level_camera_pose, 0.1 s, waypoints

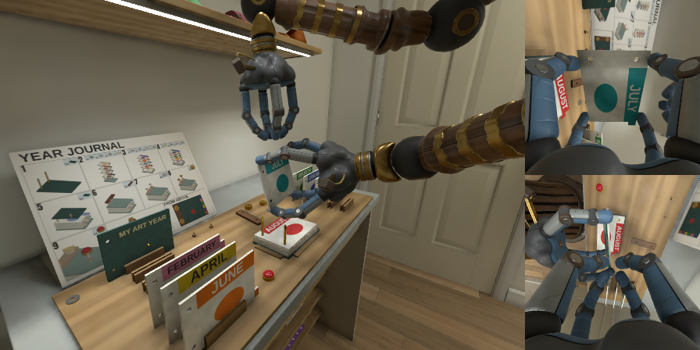R 25 78 601, 11 99 -7, -23 9 97, 23, tips 0 -22 178, 20 0 178, 1 20 178, -20 -1 178. L 47 187 563, -83 29 47, -53 -67 -51, 150, tips 0 87 179, 81 -1 179, 1 -82 179, -84 2 179. Base. Camera 1168, 0 30 95, 100 1 0
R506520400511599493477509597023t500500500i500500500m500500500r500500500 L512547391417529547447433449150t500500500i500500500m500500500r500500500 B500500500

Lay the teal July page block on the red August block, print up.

R513518410507600496482505598033t500496501i507500501m500505501r493500501 L512547391420538546442434453134t500492500i490507500m495510500r510494501 B500499500
